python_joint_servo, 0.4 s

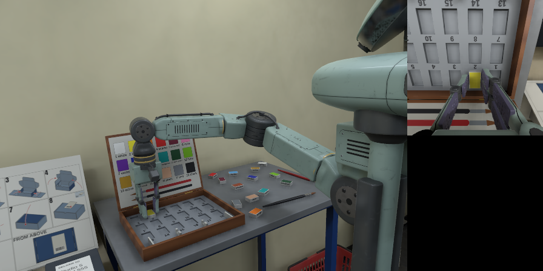R joints -2 108 -89 82 107 -93 78, 637 402 39, 1 0 -100, -11 99 0, 28. Torso joints 576. Base. Camera -176 548 422, 90 -38 -20, -40 -92 -6
arm.servo_j([-0.035, 1.877, -1.556, 1.430, 1.867, -1.623, 1.362])
arm.gripper.move(0.028)
torso.move(0.576)
base.move(0.000, 0.000, 0.000)

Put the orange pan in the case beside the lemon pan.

arm.servo_j([-0.041, 1.886, -1.544, 1.411, 1.878, -1.645, 1.353])
arm.gripper.move(0.039)
